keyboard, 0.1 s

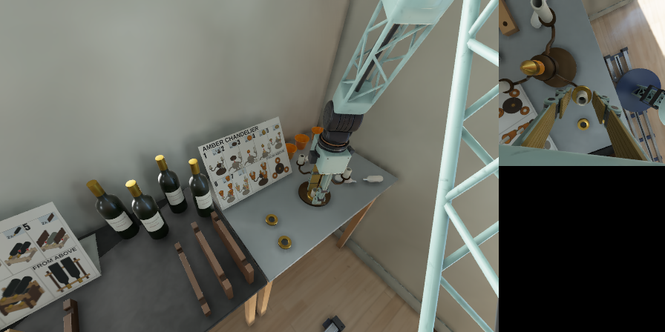R 259 637 514, 0 100 0, 5 0 -100, 57. Base. Camera 780, 0 69 72, 100 0 0

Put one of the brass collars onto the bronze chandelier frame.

> z8
